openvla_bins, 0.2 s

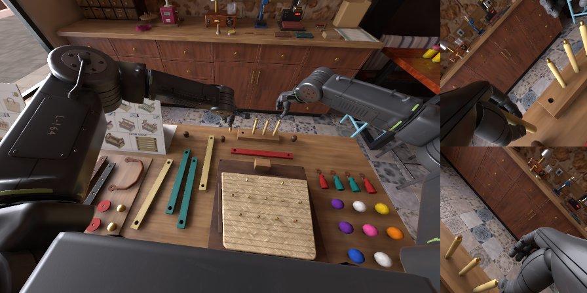R 253 -144 610, 0 60 80, -6 -80 60, 35, tips 13 19 104, 18 65 105, 3 67 105, -10 66 102, -23 68 92. L 45 -101 624, 1 59 81, -26 78 -57, 6, tips 12 -28 104, 18 -48 106, 3 -45 105, -10 -41 102, -23 -42 92. Base. Camera 570, 0 -60 -80

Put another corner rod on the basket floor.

128 130 131 128 128 128 83 128 127 128 128 128 128 128 127 128 128 128 128 128 127 128 116 129 118 128 128 128 0 129 126 127 128 128 128 128 129 127 128 128 128 128 128 128 128 128 128
